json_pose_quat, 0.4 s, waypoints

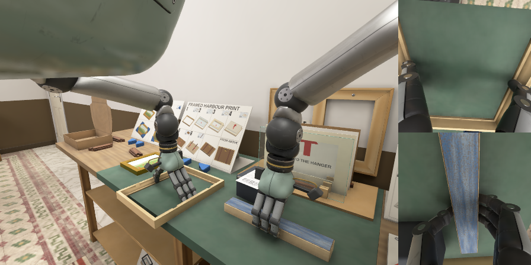R 428 -249 22, 0 4 -100, -87 49 2, 39, tips 0 -26 144, 23 30 146, 0 30 146, -23 30 146. L 543 69 8, 1 -2 -100, 50 87 -1, 126, tips 0 90 132, 23 -93 137, 0 -93 137, -23 -93 137. Base. Camera -51 -180 368, 94 23 -24, 24 -97 -2
{"right": {"position": [0.428, -0.249, 0.022], "rotation": [0.011, -0.507, 0.862, 0.016], "gripper": 0.039, "thumb": [0.000, -0.026, 0.144], "index": [0.023, 0.030, 0.146], "middle": [0.000, 0.030, 0.146], "ring": [-0.023, 0.030, 0.146]}, "left": {"position": [0.543, 0.069, 0.008], "rotation": [0.008, 0.260, 0.966, -0.007], "gripper": 0.126, "thumb": [0.000, 0.090, 0.132], "index": [0.023, -0.093, 0.137], "middle": [0.000, -0.093, 0.137], "ring": [-0.023, -0.093, 0.137]}, "base": [0.000, 0.000, 0.000]}

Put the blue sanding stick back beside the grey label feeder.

{"right": {"position": [0.428, -0.249, 0.023], "rotation": [0.011, -0.507, 0.862, 0.017], "gripper": 0.041, "thumb": [0.000, -0.027, 0.144], "index": [0.023, 0.031, 0.146], "middle": [0.000, 0.031, 0.146], "ring": [-0.023, 0.031, 0.146]}, "left": {"position": [0.542, 0.070, 0.007], "rotation": [0.011, 0.258, 0.966, -0.010], "thumb": [0.000, 0.094, 0.133], "index": [0.023, -0.096, 0.132], "middle": [0.000, -0.096, 0.132], "ring": [-0.023, -0.096, 0.132]}}
